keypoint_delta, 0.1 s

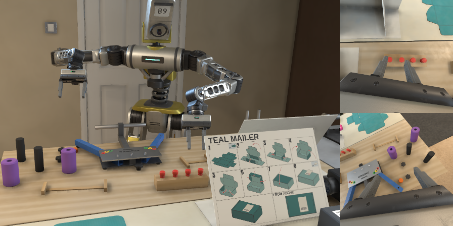R -422 404 1594, 4 74 -67, -100 0 -5, 92. L 121 518 1313, 3 82 -57, -100 1 -5, 45. Base. Camera 670, 1 28 96, 100 -4 0

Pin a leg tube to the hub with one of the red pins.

R500500500 L519501486500500500500500500 B500500500
